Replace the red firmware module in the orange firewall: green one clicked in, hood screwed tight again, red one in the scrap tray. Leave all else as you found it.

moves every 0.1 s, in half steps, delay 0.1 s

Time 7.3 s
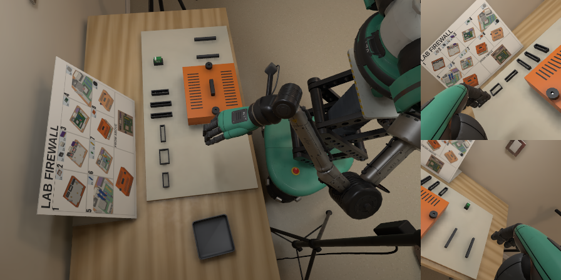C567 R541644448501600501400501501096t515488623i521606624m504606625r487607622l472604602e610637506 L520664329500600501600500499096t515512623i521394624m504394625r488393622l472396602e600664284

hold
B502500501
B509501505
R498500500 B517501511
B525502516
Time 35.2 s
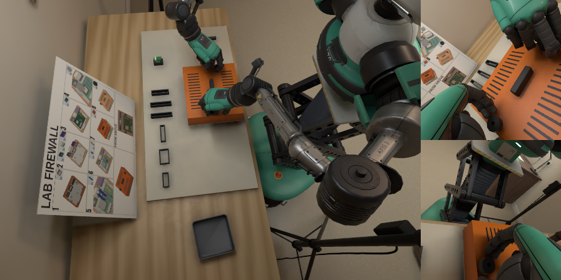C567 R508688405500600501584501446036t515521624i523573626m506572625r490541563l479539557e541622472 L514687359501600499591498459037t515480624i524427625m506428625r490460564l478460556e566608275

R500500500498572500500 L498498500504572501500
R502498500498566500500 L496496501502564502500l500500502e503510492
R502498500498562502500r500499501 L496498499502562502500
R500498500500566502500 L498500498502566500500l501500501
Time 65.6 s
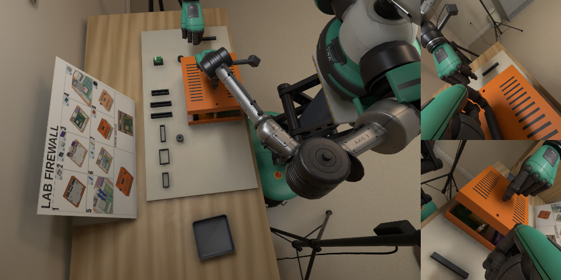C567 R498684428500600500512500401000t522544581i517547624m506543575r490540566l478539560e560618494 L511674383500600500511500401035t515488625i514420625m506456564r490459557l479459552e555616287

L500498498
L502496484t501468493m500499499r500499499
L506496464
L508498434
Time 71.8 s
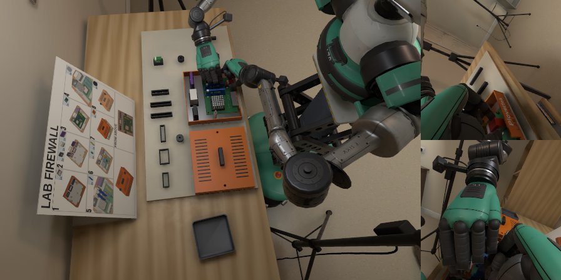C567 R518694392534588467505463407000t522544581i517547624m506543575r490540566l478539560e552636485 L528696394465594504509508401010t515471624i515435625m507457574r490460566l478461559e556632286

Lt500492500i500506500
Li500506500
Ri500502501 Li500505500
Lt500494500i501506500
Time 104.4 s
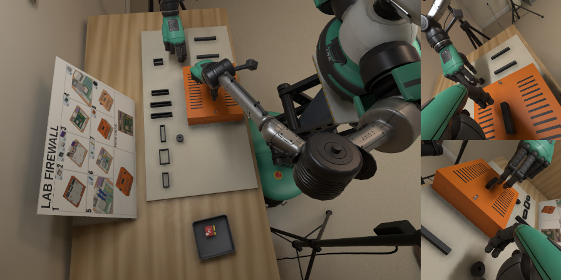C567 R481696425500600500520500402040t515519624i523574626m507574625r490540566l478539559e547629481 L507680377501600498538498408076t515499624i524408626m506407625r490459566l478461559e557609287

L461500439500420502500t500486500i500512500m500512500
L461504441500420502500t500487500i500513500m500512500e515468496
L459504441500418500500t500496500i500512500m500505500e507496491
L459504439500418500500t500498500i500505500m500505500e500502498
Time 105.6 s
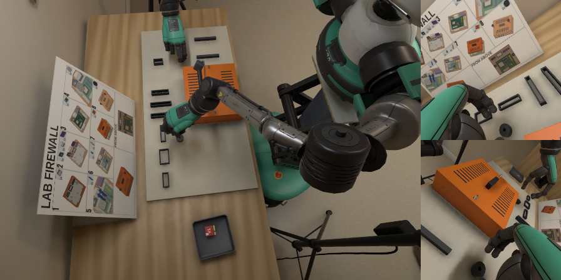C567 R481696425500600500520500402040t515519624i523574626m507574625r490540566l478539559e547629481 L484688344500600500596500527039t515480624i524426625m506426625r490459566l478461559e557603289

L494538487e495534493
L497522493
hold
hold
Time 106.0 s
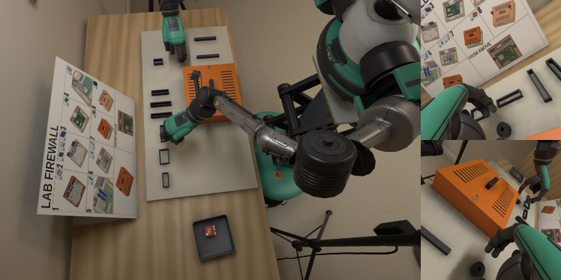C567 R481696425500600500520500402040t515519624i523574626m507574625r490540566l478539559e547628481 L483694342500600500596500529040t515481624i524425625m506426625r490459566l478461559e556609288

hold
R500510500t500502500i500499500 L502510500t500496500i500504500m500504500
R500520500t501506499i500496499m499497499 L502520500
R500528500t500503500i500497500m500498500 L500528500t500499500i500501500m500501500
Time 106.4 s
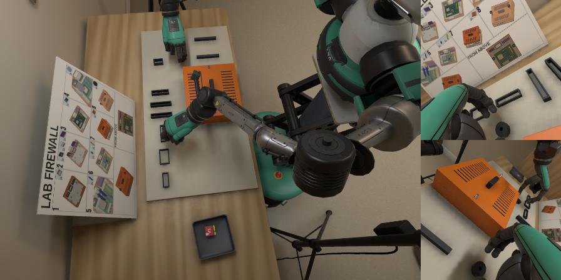C567 R481697425500600500520500402038t515520624i523573626m507574625r490540566l478539559e546629480 L483696342500600500596500528036t515479624i524427625m506428625r490459566l478461559e556610288

R500528500t500503500i500498500 L500528500t500495499i500501500m500501500
R500526500t500508499i500496499m500496499r500500498l501501498 L502526500t500499500
R500518500t500500501i500499500m500499500r500500501l501500500 L502518498t500495499i500502500m500502499
R500508500t500505499i500496499m500496499r500500499l500500499 Lt501490498i500505499m500505498r500500497l501499498
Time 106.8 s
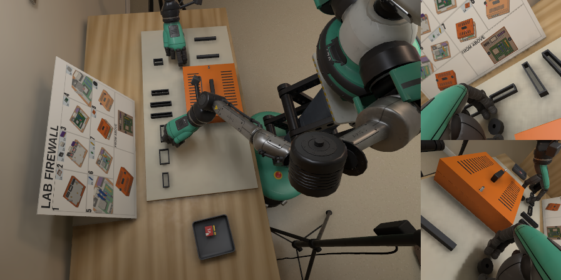C567 R481703425500600500520500402027t515527624i523569625m506570624r490540565l479539558e546632479 L483702342500600500596500528031t515475624i524429625m506429625r490459566l478461559e555613289

Rt500496501i500502501m500501501r500500501l500500501 L500502500t500499500i500499500m500501500r500501500l501500500
Rl500500501 Lt500505501i500499500m500499501r500500501
Rt500503501i500497501m500496501 Lt499501502i500502501m500502502
Rt500505500i500494500 Lt500498501i500503501
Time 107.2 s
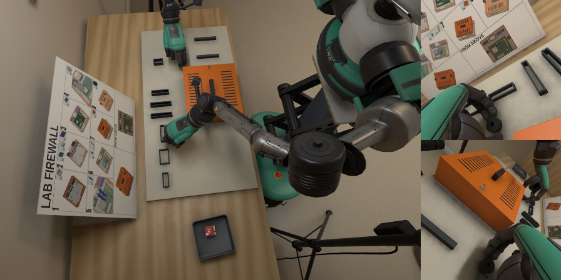C567 R481704425500600500520500402031t515524625i523570626m506570625r490540566l479539559e546632479 L483702342500600500596500528029t515474624i524430625m506431625r490460566l479461559e554614289

Rt500506500i500493500m500495500 Lt500495500i500504500m500505500
Rt500506500i500493500m500494500 Lt500494500i500505500m500506500
Rt500500499i500499500m500494500 Li500505500m500506500
Rt500504499i500497499m500498499 Lt500500499i500505500m500500499
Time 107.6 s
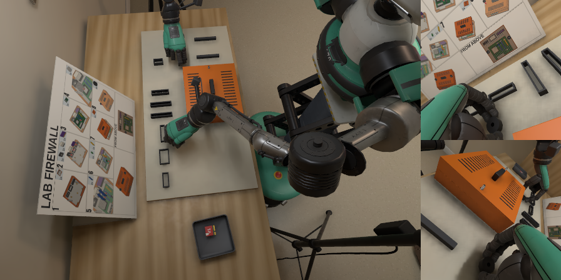C567 R481704425500600500520500402020t515529625i524563626m507564626r490540566l479539560e546632479 L483702342500600500596500528020t515470625i524435625m506435626r490460566l479461559e554614289

Rt501512497i499494498m499497498r500500498l500500498 Lt500495498i500502499m500503498
Rt501516496i499493498m499496497r500500497l501500497 Lt501488496i499503498m500506497r500500498l500500499
Rt501514496 Lt501484496i499504498m500508498r500500497l500500497
Rt501514496i499492498m500494498r500500497l501501497 Li499505499l501500497
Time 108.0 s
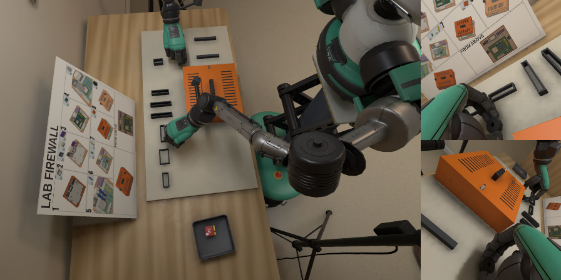C567 R481704426500600500520500402018t515530625i524563626m506564625r490540564l479539557e546632479 L483702342500600500596500528018t515469624i524436625m506436625r490460565l479461559e554614289

R502492500r500500497 L500492498t501487497r500500497
R502480500l500500498 L500478500m500508497r500500497l501499497
R500468500r500500497l500500498 L500468500i499506498
R500464500 L502466500r500500497l500500498e507476497
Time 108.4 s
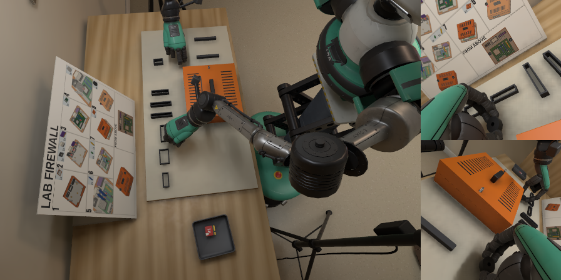C567 R481701425500600500520500402018t515531624i524562626m506564626r490540561l479540555e546631480 L483699342500600500596500529018t516469625i524436625m506436626r490460561l479460555e555613289

R500472500t502513496r500501497l500501498 L502474500r500499497l500500498e504482499
L500486502
hold
Rr499501499l500501499 Lt500487496r500499498l500499499
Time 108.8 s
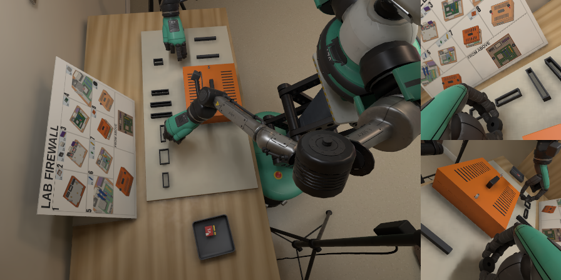C567 R481697426500600500520500402018t515531624i524562626m506564626r490541557l479540552e547630480 L483695342500600500596500528018t516469625i524437625m506436626r490459558l479460553e556610288

hold
R502492498500492500500 L502492500500498500500
R505480497500478500500r500501499l500501499 L506480503500492500500r499499499l500499499
R509464493500454500500e476484470 L513460506500484500500
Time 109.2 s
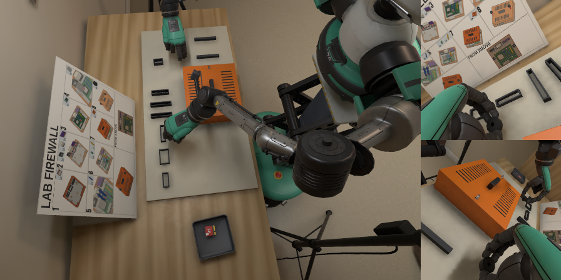C567 R482696425500600500524500403018t515531624i524562626m506564626r490541557l478541552e546630480 L483694342500600500595500530017t515469625i524437625m506436626r490458557l479459552e556610288

R516448488502426500500e465478450 L522440514500476500500
R525442482502406500500t502514496i498491497m500493497r500501499e461478437 L535436522500470500500t501486496m500508497r500499499
R534448475502398498500t502515496m500492497e464480434 L550448530500466500500t501485495i499507498m500509496
R541464468502396498500t502517495i498490497r500501500e469482439 L565466538500464500500t501483495m500510496
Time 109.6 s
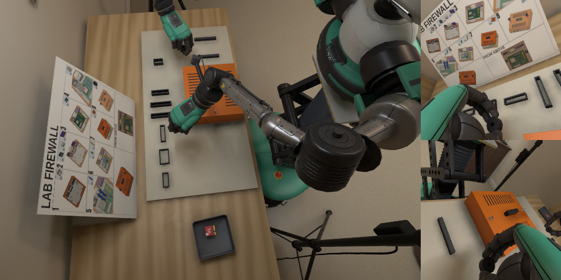C567 R486685422499600500572500431017t515531624i524562626m506564625r490542556l478542551e540626471 L489683345500600500588500547017t515469625i524437625m506436626r490457556l478458551e556604290

R548480463502396498500t502518494m500492496e479484450 L574480544500462498500t501482494i499508498
R555488460502396498500e484488459 L580488547500462498500m499510496
R557490456502396498500m500492497e487484464 L580490547498464498500
R557492456502398498500e489468464 L569492539498470498500
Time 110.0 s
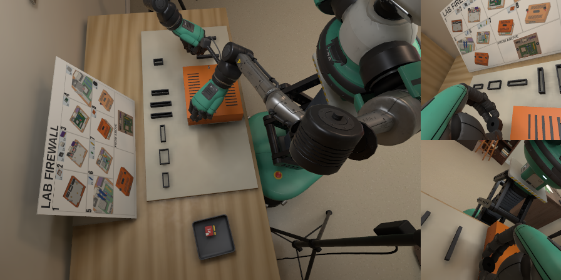C567 R496681415499600500600501499017t515531624i524562626m507563625r490543556l478542551e535623461 L505679354499600501573500569017t515468624i524437625m506436626r490457556l478458551e554601296

R555492458502400500500e493456467 L548494528500478500500
R548492465502414498500e497454469 L528496516500486500500
R534494475500440498500e497468477 Lt501486496i498507498m500509497
R520498487500466498500 L504500503t501488496i498505498m500508497
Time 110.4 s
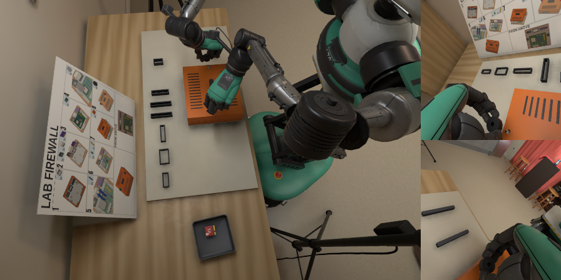C567 R506680407499600500579500561017t515531624i524562626m507564625r490543556l478542551e534615454 L514678360499600500562501578017t515468624i524437625m506436626r490457556l478458551e552600302

hold
hold
hold
R502498498500500500500
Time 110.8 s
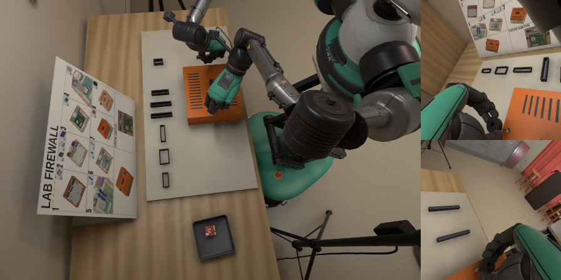C567 R508680406500600500573500569017t515531624i524562626m507564625r490543556l478542551e534613453 L514678360500600500562500578017t515469624i523437625m506436626r490457556l478458551e552600303

R500504498 L502506500
R500516498 L502518500
R500524500 L502526502
R500526500 L500528502
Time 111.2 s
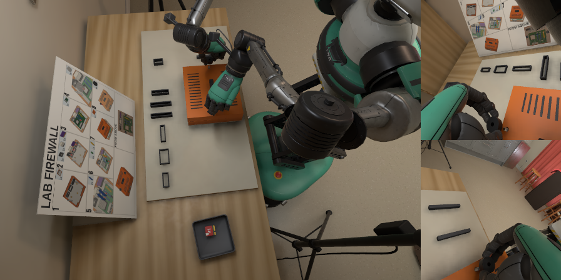C567 R508682405500600500572500569017t515531624i524562626m507564625r490543556l478542551e534614452 L514680360500600500562500578017t515469624i523437625m506436626r490457556l478458551e551601303

R500522500 L500524502e495506509
R500516500i498489496 L502520500
R500514500 L502514500
R502514500 L502514500
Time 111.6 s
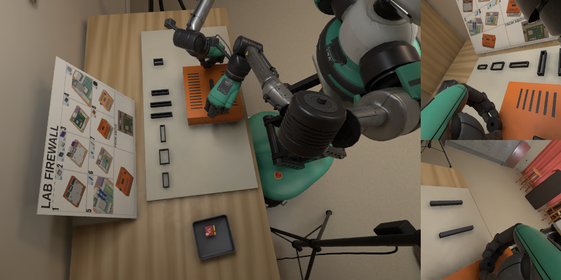C567 R508686405500600500573500569017t515531624i524562626m507563625r490543556l478542551e533616452 L514685360500600500562500578017t515469624i523437625m506436626r490457556l478458551e550603305

R502510500 L500510500
hold
R500502498 Lt500486496i499507498
Lt500484496m500509497
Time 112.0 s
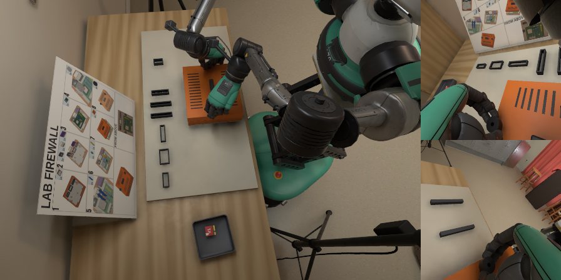C567 R508688405500600500573500569017t515530624i524562625m507563625r490543556l478542551e533617452 L514687360499600500562500578017t516469624i523437625m506436625r490457556l478458551e550604305

Lt500483495i499508498
hold
R500504498500502500500 L500504500500502500500m500510496
R500504498500528500500 L500504498500528498500
R500504498498570500500e505512521 L502506498500572498500e522484451
R500504500498602500500e509510536 L503506496500602500500
R500504500498612500500 L503504496502612500500
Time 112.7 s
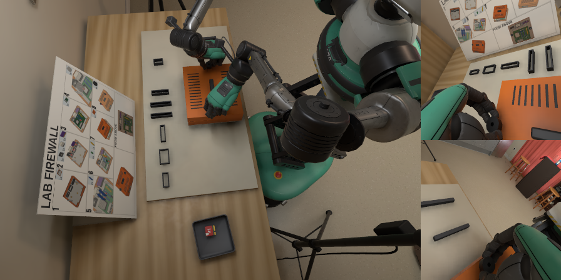C567 R508688405500600500587500550017t515530624i524562625m507563625r490543556l478542551e533618453 L514687360500600500579500562017t515469624i524437625m506437625r490457556l478458551e552602300

R500504498498614500500e522510566 L503506496502614498500e553492409
R500504500498616500500 L503506496500616500500
R500504500498606500500e537502577 L503504496500606500500e550494439
R500504500498590500500 L503506496502590500500
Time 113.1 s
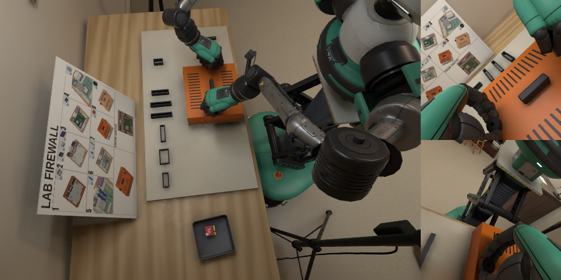C567 R508688405499600500596501471017t515530624i524561625m507563625r490543556l478542551e538620466 L514687360500600500599500484017t516469624i524437625m506437625r490457556l478458551e563600283

R500504500498578500500 L503506496502580498500e521468495
R500502500498570500500 L503504496502570500500e509450522
R500502500498558500500 L499504496502556500500e501468520
R500504500498548500500 L496504497500546502500e500518488
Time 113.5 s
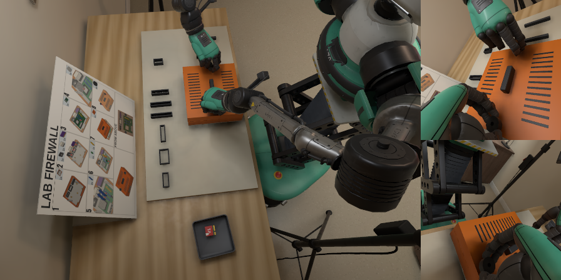C567 R508688405500600500563500422017t515530624i524561625m507563625r490543556l478542551e545619479 L514687360500600500573500431016t515468624i524437625m506436625r490457556l478458551e568593281

R500504498498544500500 L496504497500542502500e500566462
R500502498500544500500t504519494i498491497 L499506496500542500500
R500502500500550500500 L499506496500550498500e500594464
R500504500500566500500 L496508497498568498500e489612478
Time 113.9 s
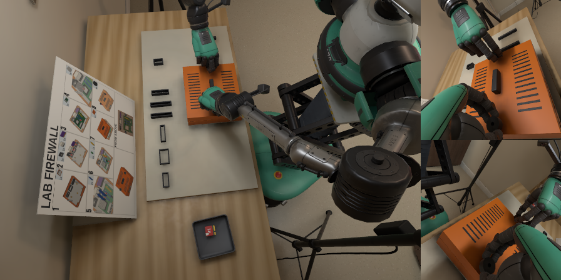C567 R508688405500600500534500406017t514529624i524561625m507562625r490543556l478542551e551619485 L514687360499600500547500412017t516468624i524437625m506437625r490457556l478458551e568602276

R500504502500582500500 L497508495500582500500t498483495m500508497e480604499
R500504502500584500500 L497508495502584500500e470570522
R500502502498578500500 L496508497500578498500
R502502500498572500500 L496508497500574498500
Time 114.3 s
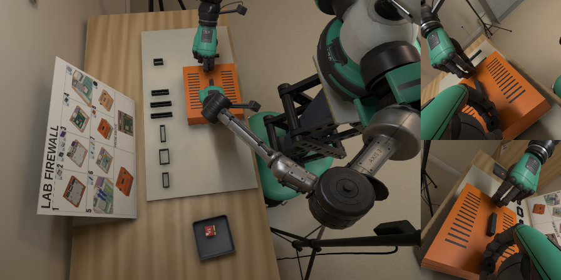C567 R508688405500600501481501402017t515530624i524561625m507563625r490543556l478542551e559616492 L513687360499600500495500400016t516468624i524436625m506436625r490457556l478458551e564621275

R502504500498572500500e516504513 L496508497500572500500e480518527
R502504498500574500500 L498508498498574500500e461512555
R502502498500574500500e496512499 L496508499496576499500e457508568
R500502498500582500500 L496508499498582500500e460504573
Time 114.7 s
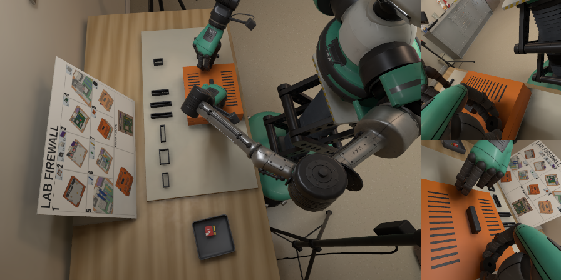C567 R508688405500600500433500425017t514531624i524562625m507564625r490543556l478542551e562615495 L513686360499600501445500417016t515467624i524436625m506436625r490457556l478458551e556625284

R500502500500594500500t505518494 L498508500500592500500e459504581
R500502498500602500500 L498508502498602500500e462496589
R500502498500608500500 L498506502498610500500e468490590
R500502498500612500500 L500506502498614500500
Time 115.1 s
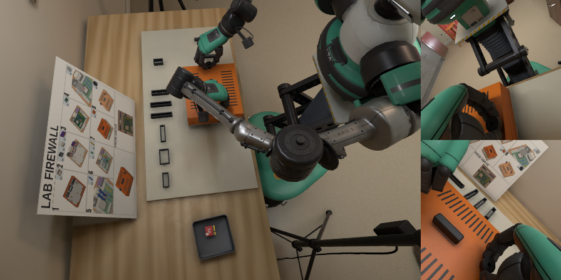C567 R508688406500600500402500482017t515531624i524562625m507564625r490543556l478542551e555616489 L513687360500600501405500467016t514468624i524436625m506436625r490457556l478458551e548625300

R500502498500614500500e428504406 L500506502498614500500e485490569
R500502498500596500500t502511497i499494498m499495498 L502506502498596500500t500490497i499505498m500506498
R500502498502552500500t500502500i500499500m500499500 L502506500498552500500t500498500i500501500m500501500
Rt500499500i500501500m500501500 Lt500501500i500499500m500499500
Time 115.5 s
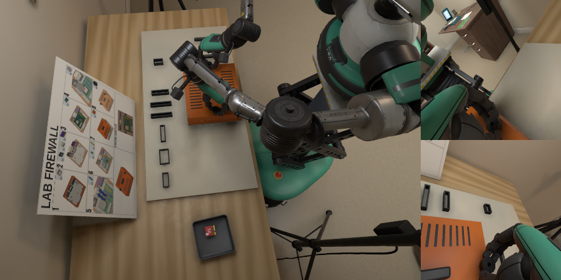C567 R508688406500600499417500555017t515530624i524562625m506563625r490543556l478542551e542616473 L513687360500600501410499543017t514468624i524437625m506436625r490457556l478458551e545622314

R500502498502498498500t500499500i500502500m501502500 L500506500500500500500t500501500i500498500m500498500
R500502500500478498500t501498500i500502500m500502500 L500504500500480500500t500501499i500497500m500497500
R500500500500438500500t501498500i500502500m500502500e531488549 L500500500500438500500t500501499i500497500m500497500e503506478
R502498500500404500500t500493500i500508500m500507500r500498502l500499502 L502498498500404500500t500508500i500492500m500493500r500502502l500501502
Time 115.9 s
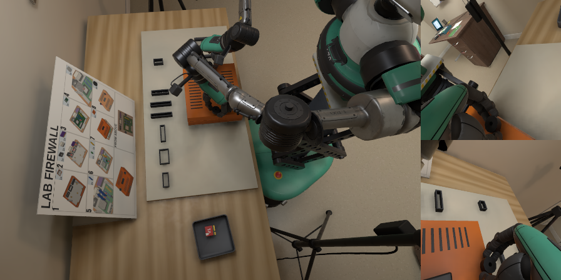C567 R508688405500600500417500556022t515528624i524564626m507566625r490543556l478542551e541617472 L513688360500600500410500544022t514471625i524434625m505434625r490457556l478458551e545623314

R504496501500390500500m500506500r500499504l500499503 L502496498500390500500m500495500r500501504l500501503e516508434
R502496500500388502500r500497504l500499503 L502496498500388500500i500496500m501497500r500503505l501503504
R502496500500392502500r500499506l501498505e571502566 L502496498500392500500r500501506l501501505e532500414
R502498502500398500500r500500504l501499503e555492547 L503496496502398500500i500501500
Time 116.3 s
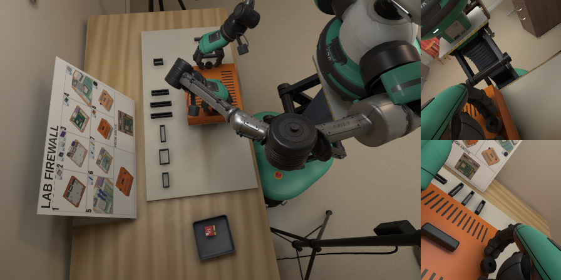C567 R508688405501600501401501485035t515522624i524572626m507572625r490541559l478541553e554616488 L513687360499600499404499471035t514478625i524427625m506428625r490459559l478460554e548624302

R498496502500410500500r500500504l500500503 L500494498504410501500r500500504l500500503
R498496502498422502500l500500502 L500496500504420501500t501500500e539490433
R498496502498428500500r500500502 L500496500502426500500r500500502l500500502
R498498502498428500500e496512499 L500498500502428500500
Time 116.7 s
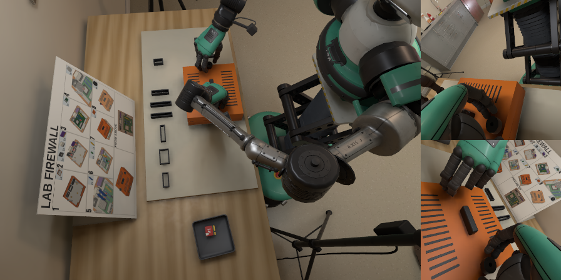C567 R508688405500600501432501427036t515521624i524572626m507572625r490540565l478540558e562615495 L513687360500600499443500418036t515478625i524428625m506428625r490460565l479461558e556623286

R498498500498428500500r500500501l501500501 L500498500502428500500
R498500500500428500500 L500498500502428500500e539476457
R498498500500424500500l500499501 L500496500502426502500
R500498498498422500500l500499501 L502498500500422502500e529440480
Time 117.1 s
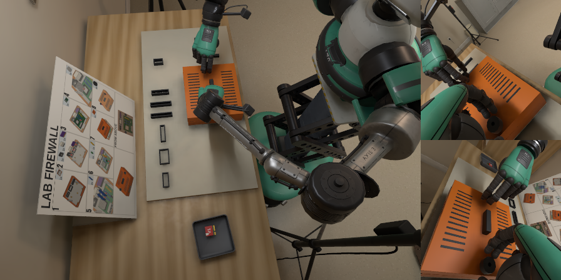C567 R508688406500600501478501402036t515521624i524572626m507572625r490540566l479540559e559617493 L513686360500600500493500400036t515478625i524428625m506428625r490460566l478461560e564620276

R502500498498422500500 L504500501500422500500
R500500500500428500500 L502496500502430500500e513424510
R500502500500436500500 L502500500502438498500e506448511
R498500500500440500500 L502500502500442498500e504484501
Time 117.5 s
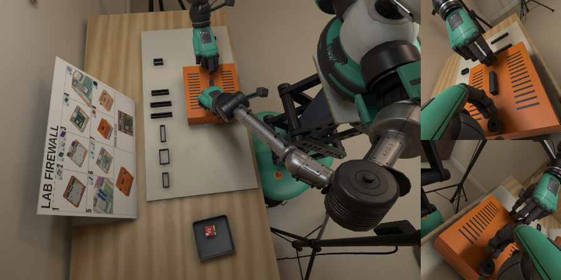C567 R508688405500600500533500406036t515521624i524572626m507572625r490540566l479539560e551620486 L513686360500600500546500411036t515478625i524428625m506428625r490460566l478461560e568606274

R498500500502438500500e480502475 L502500502498438498500e499522492
R500500500502426500500 L502500500498424500500
R498500498502414498500e454500430 L498500500498412502500e484566500
R498498498502404500500 L496496501500402502500
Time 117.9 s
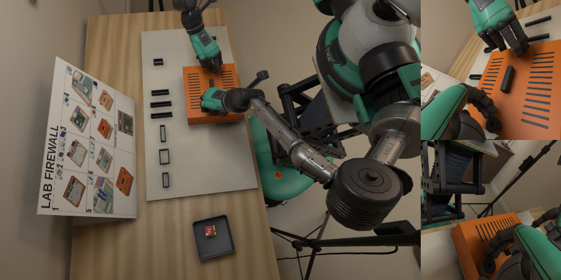C567 R508688406499600499573500432036t515521624i524572626m507572625r490540566l479539560e544622477 L514687360501600499582498443036t515478625i524428625m506428625r490460566l478461560e568607274

R500500498502394500500 L498500498500392500500
R502502500504388501500e465496424 L500502500498388502500e437510577
R500502502504388501500t500502500i500498500m500498500 L498500502496386501500t500498500m500502500
R498500502502388502500t500505500i500494500m500495500e482484445 L498498502496386499500t500494500i500504501m500505500e441516594
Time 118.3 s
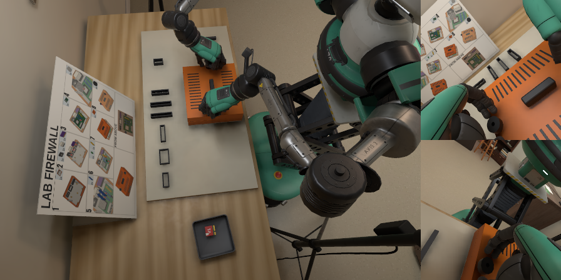C567 R508688405500600499600500501036t515521624i524572626m507572625r490540566l479539560e536621461 L513686360500600501599500515036t515478625i524428625m506428625r490460566l478461560e559616282

R498498500502390502500m500495500 L500498502498390498500m500505500
R500498500504424503500t500504500i500494500m500495500 L504500501498424500500t500495500i500505500m500505500
R500500498502468500500t500504500i500494500m500495500 L504500501496468499500t500500499i500507500m500505500
R500500500502494500500t500504500i500494500m500495500 Lt500501500i500507500m500505500
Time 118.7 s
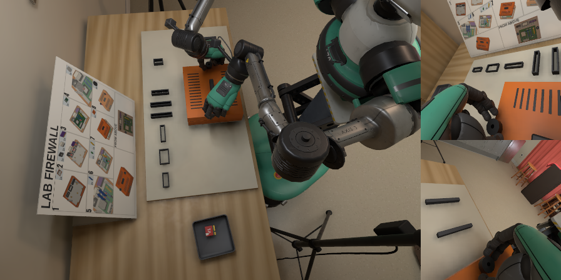C567 R508688405500600499574500567025t515526624i524566626m507567625r490540566l479539560e533619453 L513686360499600501564500576026t515473625i524432626m506433625r490460566l478461560e550620298

Rt500504500i500499500m500494500 Li500506500m500505500
Rt500499500m500497500 L500500500500500498500i500507499m500501499
Rt501506498i499494498m500497498l500500499 Li500507500
Rt501512496i498490497m499495497r500500497l501500497 L502500500t500494499i499503499m500503499
